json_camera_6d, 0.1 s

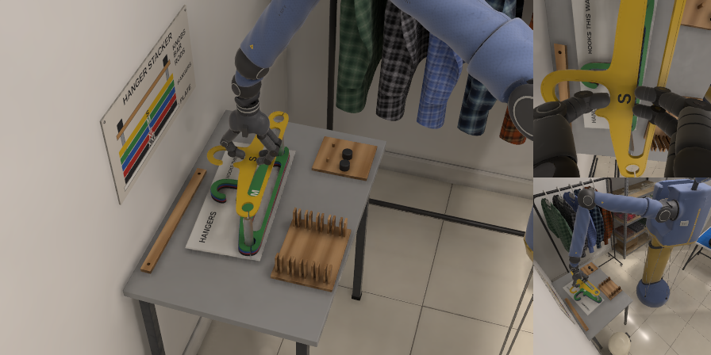R -41 -54 2261, 4 71 70, 97 14 -19, 35, tips 0 -30 159, 15 28 160, -15 28 160. Base. Camera 2504, -3 -71 -71
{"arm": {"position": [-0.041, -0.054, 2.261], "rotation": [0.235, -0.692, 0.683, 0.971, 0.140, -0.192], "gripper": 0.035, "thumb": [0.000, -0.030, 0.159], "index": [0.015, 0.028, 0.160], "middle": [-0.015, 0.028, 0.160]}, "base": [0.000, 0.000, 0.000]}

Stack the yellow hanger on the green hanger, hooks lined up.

{"arm": {"position": [-0.042, -0.052, 2.263], "rotation": [0.236, -0.692, 0.683, 0.971, 0.141, -0.193], "gripper": 0.020, "thumb": [0.000, -0.023, 0.156], "index": [0.015, 0.023, 0.159], "middle": [-0.015, 0.022, 0.158]}, "base": [0.000, 0.000, 0.000]}
